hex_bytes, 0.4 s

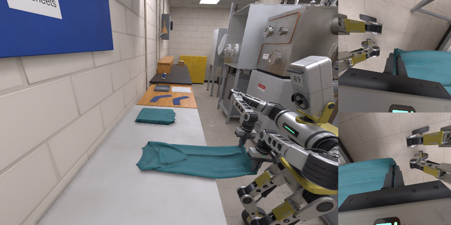R 495 588 832, -6 100 1, 100 6 -7, 4. L 476 589 621, -6 100 0, -100 -6 7, 8. Base. Camera 1501, 2 41 91, 100 -4 0

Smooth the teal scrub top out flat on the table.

80285B7F97EC808800FFF7FE7A57FA8127F57FBF20800800800
